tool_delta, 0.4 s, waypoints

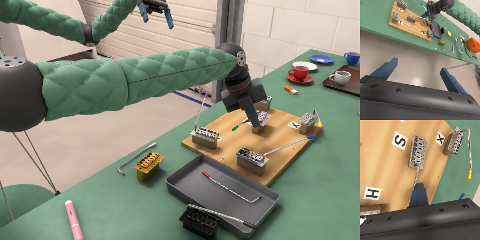R 217 458 756, 45 89 2, 89 -45 -9, 0. L -80 286 1202, 28 61 -74, -75 -34 -57, 110. Camera 529, 0 51 86, 100 0 0

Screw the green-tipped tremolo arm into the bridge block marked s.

R508482492505500497500 L501500501
